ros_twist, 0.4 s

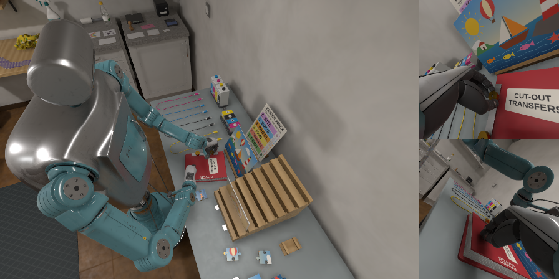R 324 54 38, 12 50 -86, 19 84 51, 0, tips 15 47 122, 24 52 126, 6 49 125. L 434 167 45, 0 0 -100, -74 -67 0, 16, tips 16 -32 124, 24 -65 126, 5 -61 125. Base. Camera 362 -462 1020, 6 59 -80, 100 -8 1

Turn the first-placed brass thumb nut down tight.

right_twist: {linear: {x: 0.000, y: 0.000, z: 0.000}, angular: {x: 0.00, y: 0.00, z: 0.00}}
right_gripper: {position: 0.000}
right_thumb: {thumb_x: 0.000, thumb_y: 0.000, thumb_z: 0.000}
right_index: {index_x: 0.000, index_y: 0.000, index_z: 0.000}
right_middle: {middle_x: 0.000, middle_y: 0.000, middle_z: 0.000}
left_twist: {linear: {x: 0.000, y: 0.001, z: 0.000}, angular: {x: -0.01, y: -0.01, z: -0.67}}
left_gripper: {position: 0.000}
left_thumb: {thumb_x: -0.001, thumb_y: 0.004, thumb_z: 0.005}
left_index: {index_x: 0.000, index_y: 0.000, index_z: 0.000}
left_middle: {middle_x: 0.002, middle_y: -0.003, middle_z: 0.005}
cmd_vel: {linear: {x: 0.000, y: 0.000}, angular: {z: 0.000}}
